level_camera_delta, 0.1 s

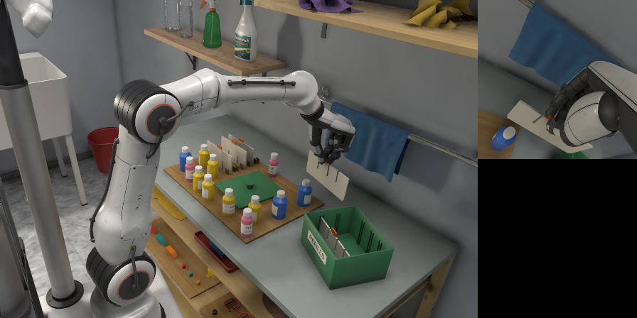R 284 578 1041, 7 100 5, 88 -9 47, 0, tips 21 57 176, 33 77 178, 9 77 177, -14 58 81, -31 59 74. Base. Camera 787, 2 50 87, 100 -4 0

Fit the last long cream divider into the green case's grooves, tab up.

R515493448499508501500t502516494i499491496m499493496r499502498l500501498 B500500500
